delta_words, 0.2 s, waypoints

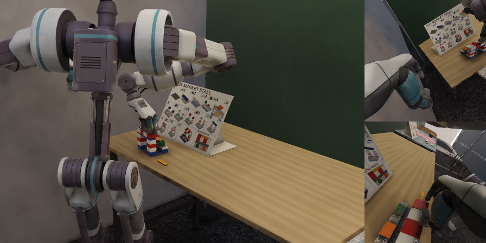R -148 713 1949, 10 99 7, 54 1 -84, 13, tips 24 34 133, 27 80 136, 9 54 84. L -509 585 2220, 4 99 -12, -83 -3 -55, 23, tips 24 -28 133, 25 -88 135, 8 -55 93. Base. Camera 826, 0 32 95, 100 0 0

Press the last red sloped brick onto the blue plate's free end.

R right 0 close 1t500501500i499501499m500501507 L right 0 open 1t500500500i500500500m500500500 B500500500
